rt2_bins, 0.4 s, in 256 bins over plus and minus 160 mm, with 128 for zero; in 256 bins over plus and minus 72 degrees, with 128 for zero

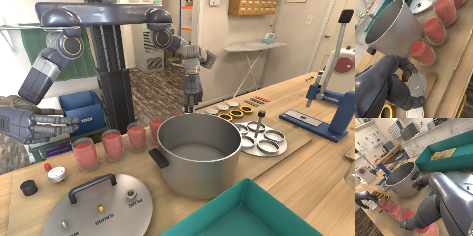R 454 -287 204, -23 90 -37, 97 26 2, 79, tips 15 0 124, 23 94 125, 6 94 125, -10 40 66, -21 39 60. L 391 162 80, 0 1 -100, -83 56 0, 55, tips 15 -11 124, 24 -81 126, 6 -81 126, -10 -41 63, -21 -39 57. Base. Camera 966 -279 450, -72 48 -50, 55 83 0

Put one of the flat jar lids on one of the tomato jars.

0 128 120 128 131 130 128 44 128 128 128 128 128 128 128 128 128 128 128 128 128 128 128 151 86 169 128 128 134 118 128 128 128 128 128 128 128 128 128 128 128 128 128 128 128 128 128 128
